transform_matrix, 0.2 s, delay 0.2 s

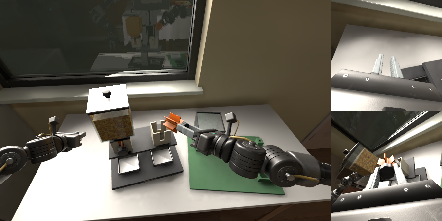R 495 -23 337, 63 74 -24, 57 -64 -51, 37. L 553 439 171, 79 0 -62, 0 -100 0, 20. Base. Camera 132 7 757, 72 7 -69, 9 -100 0
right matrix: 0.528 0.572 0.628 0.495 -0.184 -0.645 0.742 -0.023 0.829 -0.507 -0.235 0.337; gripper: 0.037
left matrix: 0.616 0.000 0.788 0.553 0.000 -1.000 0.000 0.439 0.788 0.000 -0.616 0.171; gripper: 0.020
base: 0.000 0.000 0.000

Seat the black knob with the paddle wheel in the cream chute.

right matrix: 0.344 0.440 0.830 0.512 -0.406 -0.728 0.553 0.023 0.847 -0.527 -0.072 0.329; gripper: 0.027
left matrix: 0.614 0.000 0.789 0.553 0.000 -1.000 0.000 0.440 0.789 0.001 -0.614 0.171
